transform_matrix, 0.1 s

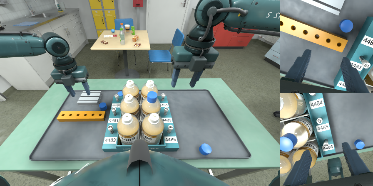R 405 -152 284, 1 1 -100, 0 -100 -1, 56. L 455 262 188, -1 0 -100, 14 -99 -1, 54. Base. Head 0 45. Camera 111 0 529, 71 0 -71, 0 -100 0
right matrix: 1.000 0.003 0.006 0.405 0.003 -1.000 0.007 -0.152 0.006 -0.007 -1.000 0.284; gripper: 0.056
left matrix: 0.990 0.141 -0.010 0.455 0.141 -0.990 0.004 0.262 -0.009 -0.005 -1.000 0.188; gripper: 0.054
base: 0.000 0.000 0.000
head: -0.001 0.785

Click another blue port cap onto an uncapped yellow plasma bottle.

right matrix: 1.000 0.004 0.002 0.398 0.004 -1.000 0.002 -0.213 0.002 -0.002 -1.000 0.291
left matrix: 0.978 0.209 -0.002 0.483 0.209 -0.978 0.004 0.238 -0.001 -0.004 -1.000 0.142
